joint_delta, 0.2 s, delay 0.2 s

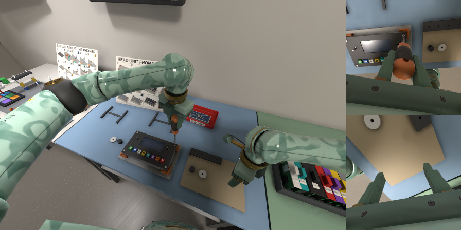R joints 78 55 -95 134 100 -100 56, 318 -207 97, -1 -1 -100, 83 -56 -1, 73. L joints 88 17 -79 97 126 -123 -92, 445 30 210, 0 0 -100, -55 -83 0, 31. Torso joints 356. Base. Camera 139 8 573, 69 7 -72, 10 -100 0

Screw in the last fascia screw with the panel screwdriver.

R500500500499501500499500 L454495551502495438224469 B500500500
